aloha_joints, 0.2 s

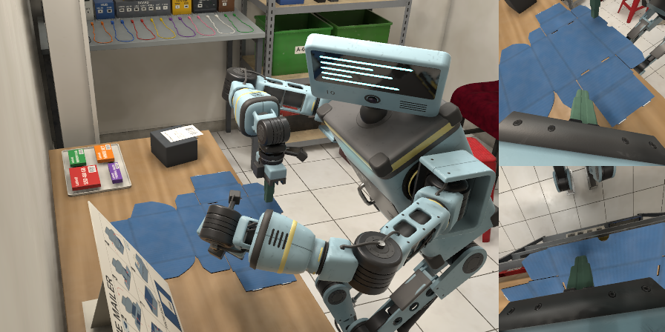R joints 135 28 -90 122 -80 89 -87, 396 -73 34, 1 0 -100, -1 100 0, 0. L joints 124 35 -79 67 126 -93 78, 588 157 83, -27 -60 -75, -71 65 -27, 0. Torso joints 299. Base. Camera 915 1154 917, -30 -81 -51, -94 33 3
[2.156, 0.606, -1.372, 1.171, 2.205, -1.617, 1.368, 0.00, 2.352, 0.485, -1.576, 2.122, -1.391, 1.559, -1.511, 0.00, 0.299, 0.000, 0.000, 0.000]

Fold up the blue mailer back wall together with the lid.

[2.082, 0.609, -1.313, 1.016, 2.324, -1.590, 1.437, 0.00, 2.319, 0.431, -1.597, 2.155, -1.433, 1.527, -1.427, 0.00, 0.299, 0.000, 0.000, 0.000]
